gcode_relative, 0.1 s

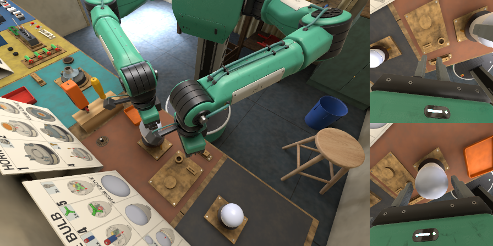R 703 44 150, -1 0 -100, -61 -79 0, 90. L 742 201 181, 0 0 -100, -73 -69 0, 22. Base. Camera 958 278 657, -52 -21 -83, -43 90 3

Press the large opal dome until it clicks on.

T1 G91 G1 X0.3 Y0.2 Z14.5
